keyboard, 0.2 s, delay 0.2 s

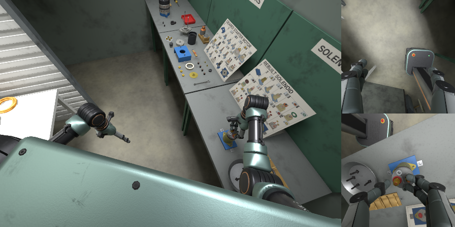R 354 718 298, 0 99 -13, 2 13 99, 31, tips 0 -25 146, 12 25 147, -12 22 147. L -288 681 254, 0 100 0, 97 0 -25, 126, tips 0 75 145, 12 -74 147, -12 -74 147. Base. Camera 1660, 0 86 50, 100 0 0

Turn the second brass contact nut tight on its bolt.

R> d4 r2 w7 k1 q23
